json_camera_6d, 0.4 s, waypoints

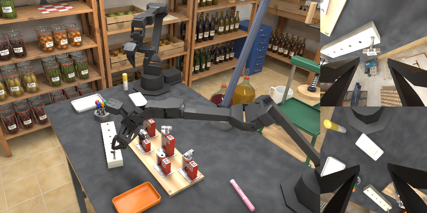R -96 -185 1233, -2 84 55, 94 20 -28, 52. L -154 125 925, -61 58 54, -22 52 -82, 52. Camera 733, 1 -84 -55
{"right": {"position": [-0.096, -0.185, 1.233], "rotation": [0.342, -0.510, 0.789, 0.939, 0.204, -0.276], "gripper": 0.052}, "left": {"position": [-0.154, 0.125, 0.925], "rotation": [0.759, 0.623, 0.191, -0.222, 0.523, -0.823], "gripper": 0.052}}

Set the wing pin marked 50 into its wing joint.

{"right": {"position": [-0.096, -0.185, 1.233], "rotation": [0.342, -0.509, 0.790, 0.939, 0.204, -0.275], "gripper": 0.052}, "left": {"position": [-0.167, 0.133, 0.933], "rotation": [0.749, 0.626, 0.217, -0.202, 0.527, -0.825], "gripper": 0.052}}
